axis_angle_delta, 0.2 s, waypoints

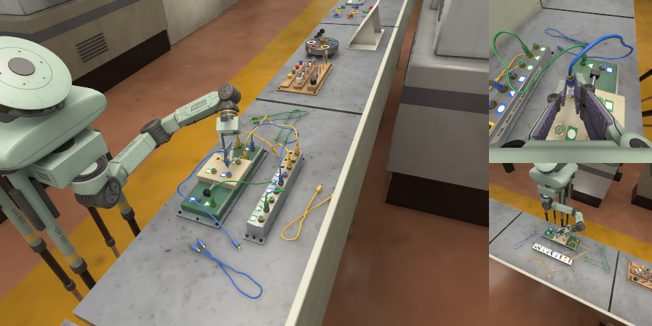R 555 314 151, 27 -74 -62, -95 -31 -4, 13. Base. Camera 1082 -487 893, -39 67 -63, 90 43 -9

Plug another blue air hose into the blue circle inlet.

position: 0.0 0.0 -1.9; rotation: -0.99 -0.08 -0.09 0.3; gripper: 0.0
base: 0.0 0.0 0.0
